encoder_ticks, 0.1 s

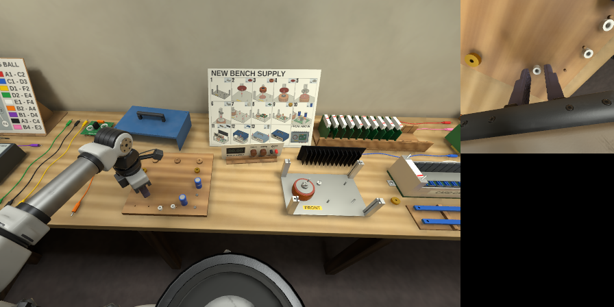R joints -95 88 95 113 93 86 30, 598 283 40, 0 0 -100, -74 -67 0, 23. Torso joints 670. Base. Head 0 48. Camera 249 0 610, 67 0 -74, 0 -100 0
970,3055,3124,3331,3107,3031,2385,23,670,0,0,2048,2047,2595

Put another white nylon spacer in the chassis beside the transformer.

971,3047,3136,3328,3119,3022,2385,23,670,0,0,2048,2047,2595
